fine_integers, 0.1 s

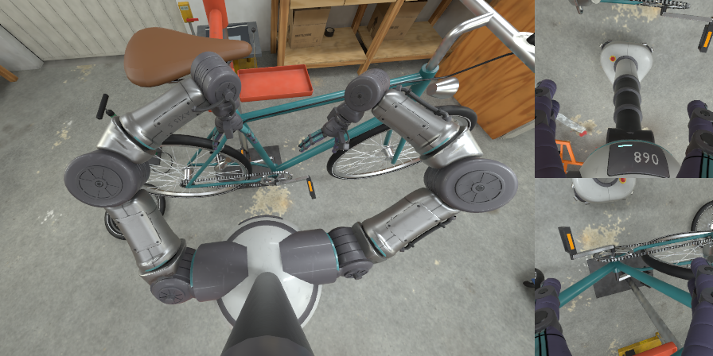R 274 -173 1181, -8 28 -96, 5 96 28, 83, tips 0 -50 96, 8 49 97, -8 49 97. L 300 42 1209, 0 0 -100, 0 -100 0, 83, tips 0 50 96, 8 -49 97, -8 -49 97. Camera 38 -7 1583, 39 -5 -92, -12 -99 0
27386,-17337,118076,-507,-30220,-4277,8320,0,-4985,9609,760,4902,9686,-760,4902,9686,30026,4235,120938,31413,19,22,8320,0,5004,9598,760,-4933,9671,-760,-4933,9671

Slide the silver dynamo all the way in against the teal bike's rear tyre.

25716,-14098,115507,-1254,-28466,-6881,8320,0,-4982,9610,760,4898,9687,-760,4898,9687,28552,4310,120909,31417,20,8,8320,0,5004,9598,760,-4933,9671,-760,-4933,9671
